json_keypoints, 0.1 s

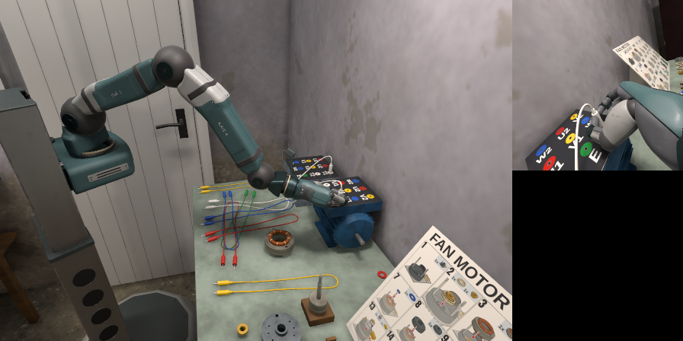R 521 -589 174, 88 -25 -40, -26 -97 4, 0, tips 20 36 106, 18 57 108, 7 45 63. Base. Camera -113 -967 657, 56 67 -49, 75 -66 -3
{"arm": {"points": [415.0, -558.6, 222.0, 523.5, -578.9, 174.0, 518.4, -598.4, 174.8], "thumb": [20.2, 35.8, 106.3], "index": [18.5, 57.0, 107.5], "middle": [6.6, 45.1, 62.8]}, "base": [0.0, 0.0, 0.000]}

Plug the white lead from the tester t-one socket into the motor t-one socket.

{"arm": {"points": [415.0, -559.7, 219.0, 523.6, -579.9, 171.0, 518.5, -599.2, 171.7], "thumb": [20.2, 46.8, 101.3], "index": [20.5, 47.0, 102.6], "middle": [6.6, 45.2, 62.2]}, "base": [0.1, 0.0, 0.000]}
